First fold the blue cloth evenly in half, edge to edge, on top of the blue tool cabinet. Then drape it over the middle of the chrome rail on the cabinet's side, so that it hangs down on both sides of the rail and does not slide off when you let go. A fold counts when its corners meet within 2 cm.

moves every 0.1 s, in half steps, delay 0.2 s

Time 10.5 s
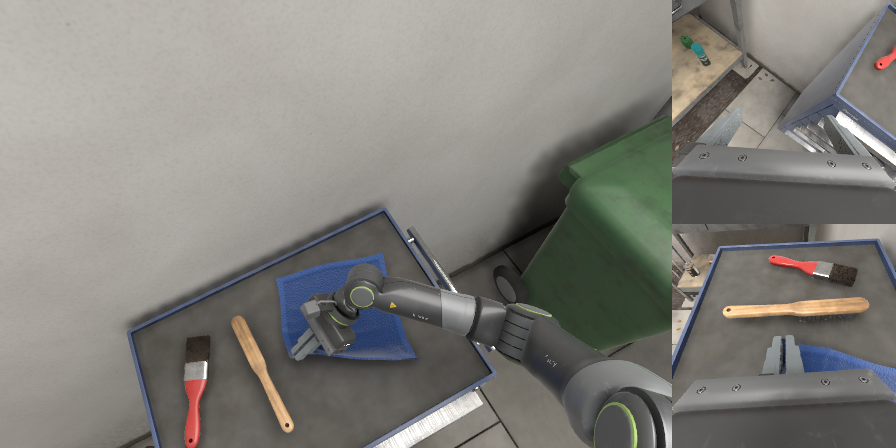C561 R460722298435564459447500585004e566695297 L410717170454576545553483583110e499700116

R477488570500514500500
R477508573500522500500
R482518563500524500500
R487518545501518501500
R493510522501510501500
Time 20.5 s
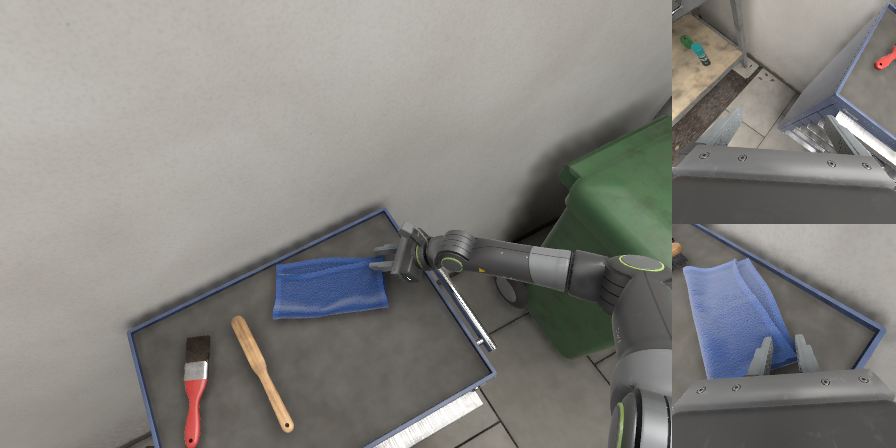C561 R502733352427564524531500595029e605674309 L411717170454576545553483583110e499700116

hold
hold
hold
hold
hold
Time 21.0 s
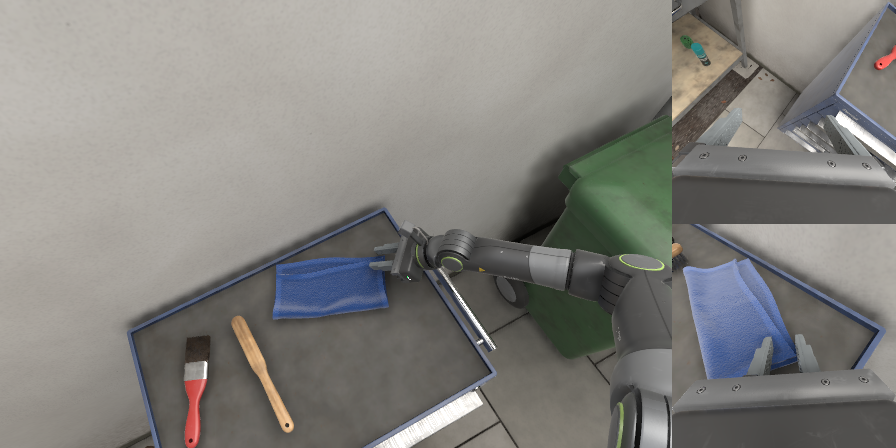C561 R502733353427564524531500595029e605674309 L411717170454576545553483583110e499700116

R500496494
hold
hold
hold
R500472497
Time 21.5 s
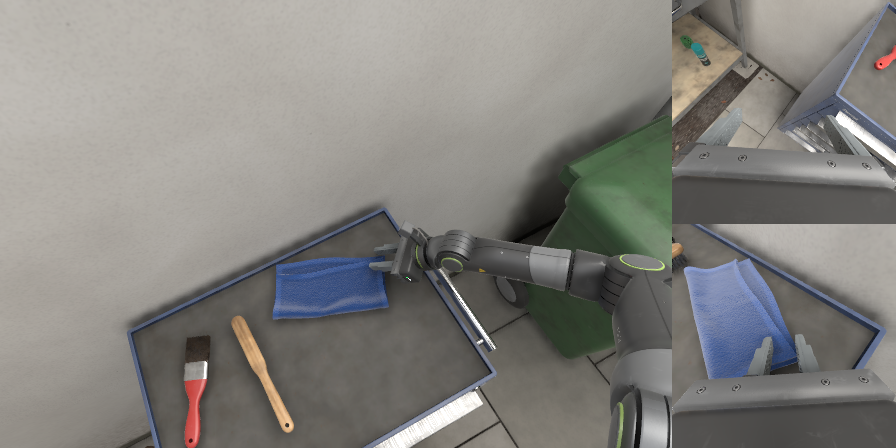C561 R502733352427564524531500595029e605674309 L411717170454576545553483583110e499700116

R494446497
R466446490500494500500
R436462480500488500515
R412476475500484500500
R405488473500482500500
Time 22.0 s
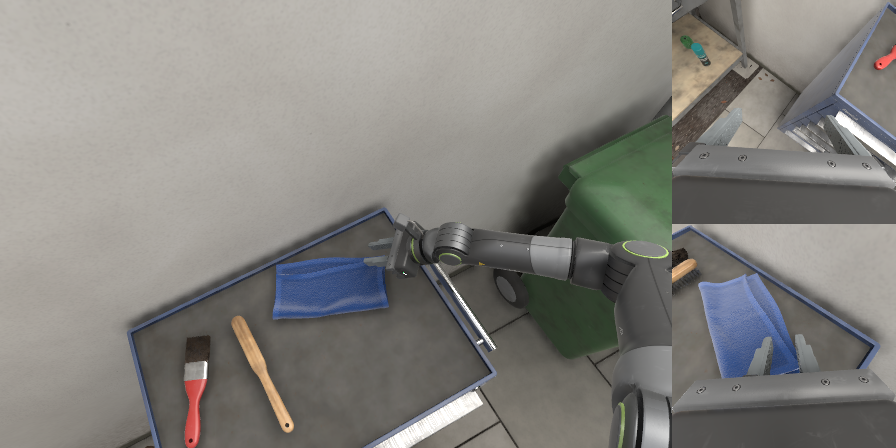C561 R497724351426564521528500596029e605670313 L411717170454576545553483583110e499700116

R405494473500482500500
R408494473500482500500
R408492473500482500500
R408492473500484500500
R408494473500484500500
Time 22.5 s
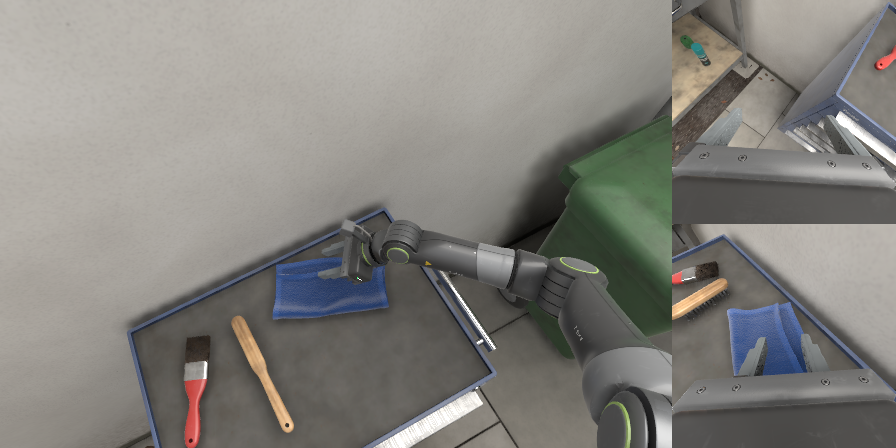C561 R471722344424564509512500599044e583681312 L410717170454576545553483583110e499700116

R415496475500484500500
R436496480500488500500
R460494485501492501500
R483496494501496501500
R497496497
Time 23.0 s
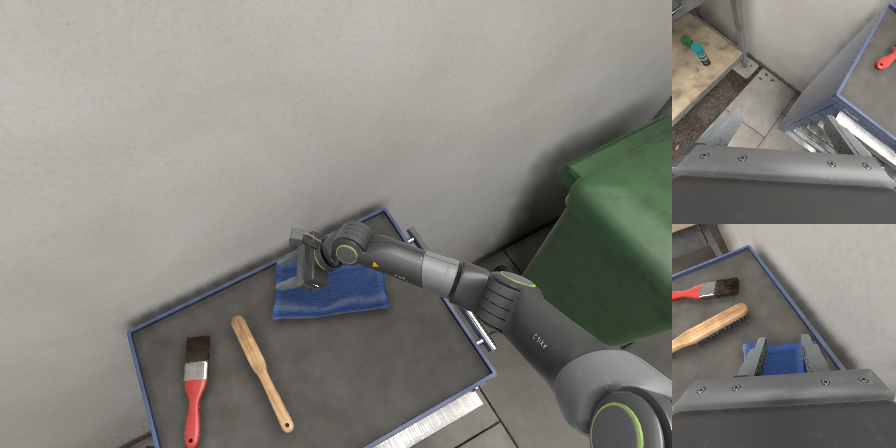C561 R448721338424565498498500600044e559686308 L410717170454576545553483583110e499700116

hold
hold
hold
hold
R501524513
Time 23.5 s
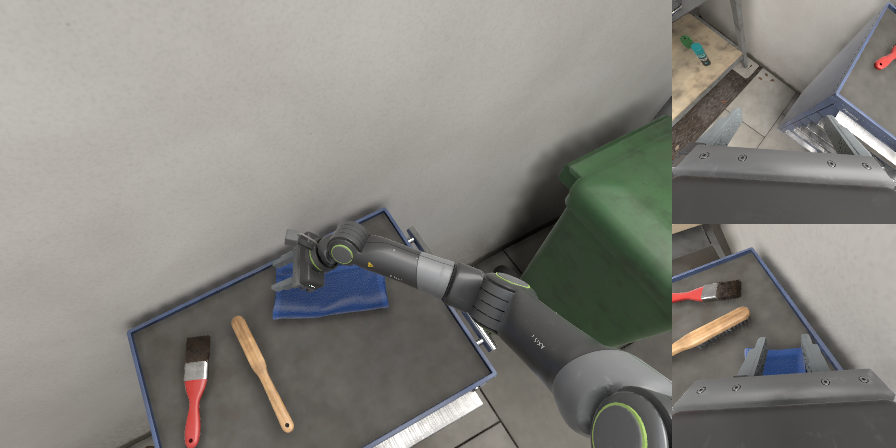C561 R447721338423564497497500600044e556686308 L411717170454576545553483583110e499700116

R500548524
R500552524
R501546516
R501540507
R501530501500500500489
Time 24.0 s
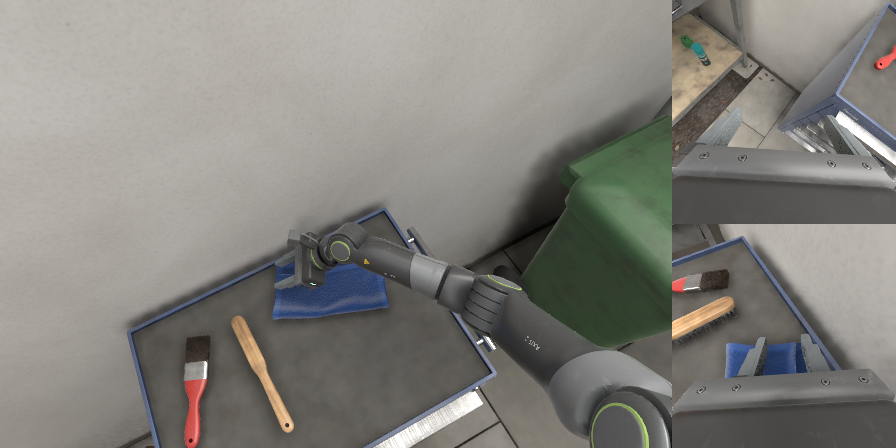C561 R447732343423564497497500600044e551687306 L410717170454576545553483583110e499700116

R503516494
R503504489501500499478
R503498486
R503498486500500500476
R501498486
